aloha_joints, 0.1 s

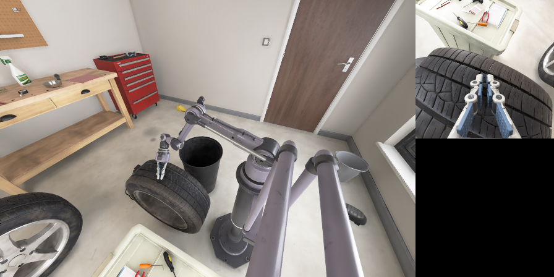R joints 8 80 148 39 104 60, 514 78 673, -16 64 -75, 90 41 15, 6. Camera 36 403 1396, 33 -69 -64, -90 -43 0
[0.133, 1.389, 2.589, 0.683, 1.821, 1.042, 0.06]

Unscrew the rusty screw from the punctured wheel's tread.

[0.117, 1.420, 2.565, 0.646, 1.840, 1.006, 0.00]
